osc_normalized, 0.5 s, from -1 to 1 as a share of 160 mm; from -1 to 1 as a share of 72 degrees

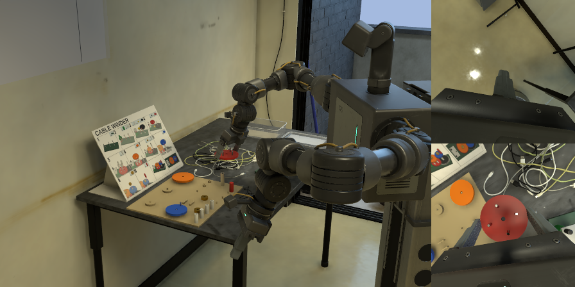R 402 -610 128, 27 -33 -90, -79 -62 -1, 97. L 507 291 202, 42 0 -91, 0 -100 0, 0. Base. Camera 699 1454 925, -11 -93 -34, -99 12 0

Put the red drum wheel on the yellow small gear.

[-0.692, -0.255, 0.023, -0.002, -0.001, -0.271, -0.60, 0.000, 0.000, 0.000, 0.000, 0.000, 0.000, 1.00, 0.000, 0.000, 0.000]
